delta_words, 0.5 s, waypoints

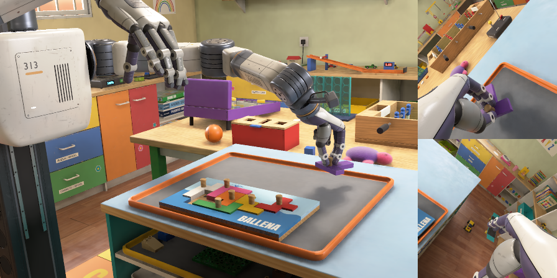R -96 92 736, 0 100 0, 80 0 -60, 96, tips 15 -12 123, 21 106 124, 4 106 125, -13 107 122, -28 104 102. L 269 350 1036, 0 100 0, -84 0 -54, 6, tips 15 -36 124, 24 -56 126, 6 -57 125, -10 -41 60, -22 -41 54. Camera 431, -2 26 96, 100 6 0

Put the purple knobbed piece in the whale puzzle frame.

R right 0 L left 110 up 9 near 19 cw 21 close 6t500494498i500504499m500503499r500499498l500500500
